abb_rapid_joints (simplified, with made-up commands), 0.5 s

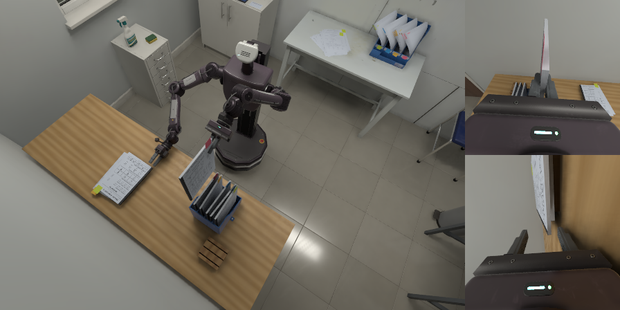R joints 50 49 -74 79 23 -30 -20, 754 -319 831, 98 -11 -15, -15 1 -99, 61. L joints 136 16 -95 49 -65 -5 -61, 727 117 1358, 92 -8 -38, -10 -100 -2, 9. Torso joints 594. Base. Camera 1116 398 2256, -41 -18 -89, -46 89 3
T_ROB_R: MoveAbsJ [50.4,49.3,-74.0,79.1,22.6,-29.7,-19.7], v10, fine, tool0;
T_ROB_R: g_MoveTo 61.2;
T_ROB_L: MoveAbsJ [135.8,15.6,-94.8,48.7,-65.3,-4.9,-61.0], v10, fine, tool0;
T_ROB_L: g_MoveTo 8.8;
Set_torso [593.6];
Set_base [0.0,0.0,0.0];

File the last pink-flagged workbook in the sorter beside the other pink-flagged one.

T_ROB_R: MoveAbsJ [54.6,40.7,-72.3,63.8,17.5,-23.5,-18.6], v150, fine, tool0;
T_ROB_L: MoveAbsJ [128.2,27.5,-96.5,75.3,-59.5,-17.9,-50.1], v300, fine, tool0;
T_ROB_L: g_MoveTo 0.0;
Set_base [0.1,0.0,0.0];
